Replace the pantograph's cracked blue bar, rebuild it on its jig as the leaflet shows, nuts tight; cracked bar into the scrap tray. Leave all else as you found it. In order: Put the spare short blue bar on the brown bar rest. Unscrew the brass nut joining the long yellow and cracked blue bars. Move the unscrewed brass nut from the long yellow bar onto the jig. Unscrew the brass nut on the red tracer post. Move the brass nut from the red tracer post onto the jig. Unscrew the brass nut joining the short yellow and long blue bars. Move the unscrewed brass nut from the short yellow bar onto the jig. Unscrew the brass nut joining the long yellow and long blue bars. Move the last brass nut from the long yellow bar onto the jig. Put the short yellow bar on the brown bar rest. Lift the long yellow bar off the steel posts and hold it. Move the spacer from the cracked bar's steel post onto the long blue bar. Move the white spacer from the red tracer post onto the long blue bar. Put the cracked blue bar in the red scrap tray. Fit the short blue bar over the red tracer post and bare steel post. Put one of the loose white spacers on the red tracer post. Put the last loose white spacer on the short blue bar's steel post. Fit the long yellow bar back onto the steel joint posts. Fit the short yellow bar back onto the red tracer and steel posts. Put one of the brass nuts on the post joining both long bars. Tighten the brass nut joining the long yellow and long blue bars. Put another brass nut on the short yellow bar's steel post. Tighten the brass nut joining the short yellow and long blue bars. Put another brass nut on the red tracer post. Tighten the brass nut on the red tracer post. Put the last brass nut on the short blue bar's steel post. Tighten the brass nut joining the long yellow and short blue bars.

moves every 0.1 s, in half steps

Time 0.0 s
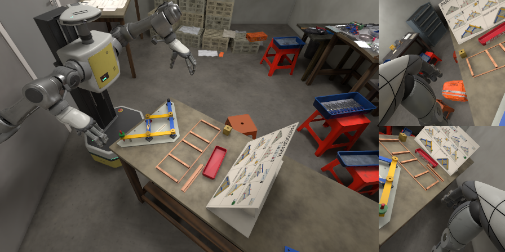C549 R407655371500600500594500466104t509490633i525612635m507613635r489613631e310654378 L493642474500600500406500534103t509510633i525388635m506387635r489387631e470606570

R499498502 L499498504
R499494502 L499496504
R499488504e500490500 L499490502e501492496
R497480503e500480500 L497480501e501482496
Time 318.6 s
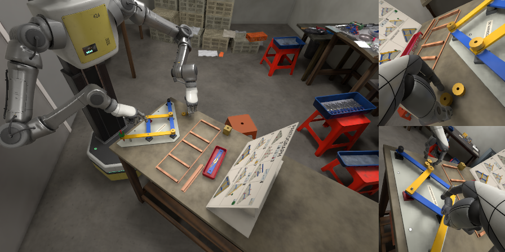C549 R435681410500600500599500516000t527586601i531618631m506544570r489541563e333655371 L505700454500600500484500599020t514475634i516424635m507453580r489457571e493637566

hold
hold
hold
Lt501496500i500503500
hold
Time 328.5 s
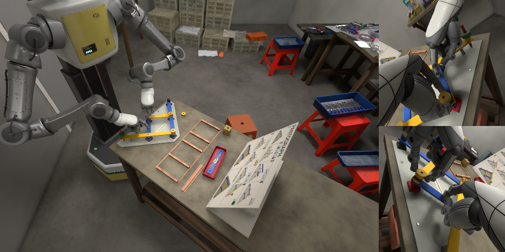C549 R435695411505600502599495516000t527586601i531619631m506544570r489541563e326660377 L448689436500600500484500599011t515468634i517430636m507451567r489453560e481659539

Ri499487503 Li500499500
Lt499503500i500496500
Lt499507500i500493500m500501504r500502504
Lt499510500i500490500m500502507r500503507
Ri498486504 Lt498512500i499489500m500501509r500503507
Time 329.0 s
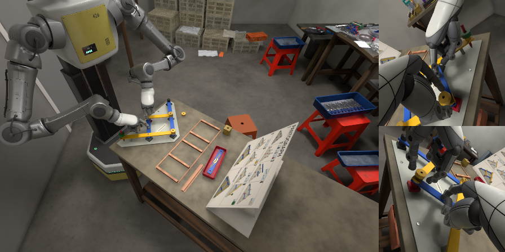C549 R435695410505600502599495516000t527586601i531619630m506544570r489541563e326660377 L448689436500600500484500599020t514475634i517423636m507453571r489456564e481659539

Lt498512500i499489500m500501507r500501506
Li500492500m500500505r500500505
Ri498486505 Lm500500503
hold
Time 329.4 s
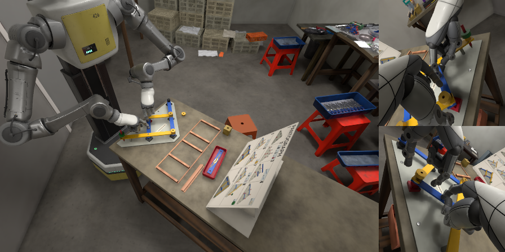C549 R435695411505600502599495516000t527586601i531619631m506544570r489541563e326660377 L448689436500600500484500599037t513486634i516412636m507453579r489457571e481659539

hold
Lm500500501
hold
L499500502
L499500504
L498500506
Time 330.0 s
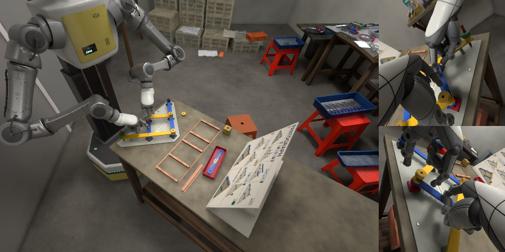C549 R435695411505600502599495516000t527586601i531619631m506544570r489541563e326660377 L448689436500600500484500599038t512487634i517412636m507453580r489456571e480659540

Ri499486504 L499500508
L499500508
L497500508
L498500506
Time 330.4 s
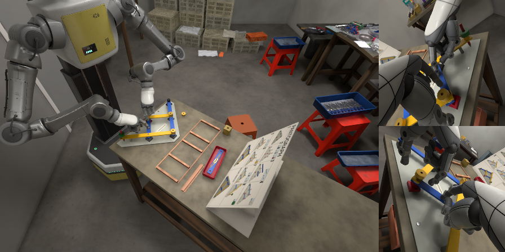C549 R435695411505600502599495516000t527586601i531618631m506544570r489541563e326660377 L448690438500600500484500599038t512487634i517412636m507453580r489456571e480659541

L498500506
L499500508
L499500508
Ri498487503 L499500508
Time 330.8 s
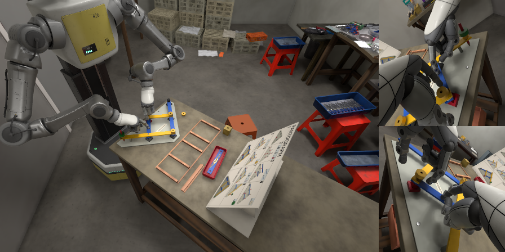C549 R435695411505600502599495516000t527586601i531618631m506544570r489541563e326660377 L448690439500600500484500599038t512487634i517412636m507453580r489456571e480659542

L495502509
L482500515
L474500521
Ri498486504 L475500523
